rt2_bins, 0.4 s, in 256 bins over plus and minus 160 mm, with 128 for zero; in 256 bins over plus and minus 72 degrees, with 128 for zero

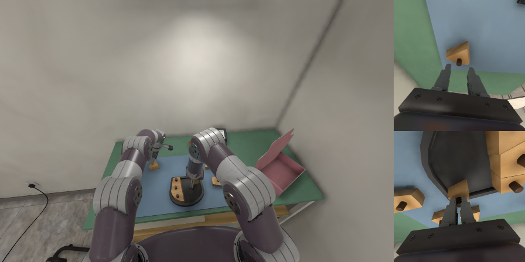R 457 -45 68, 33 -5 -94, 13 99 -1, 14. L 594 216 104, 6 33 -94, -99 16 0, 40. Base. Camera 25 -8 870, 72 -8 -69, -11 -99 0

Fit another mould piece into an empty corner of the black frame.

0 128 128 127 128 128 128 148 130 136 107 128 128 128 148 128 128 128
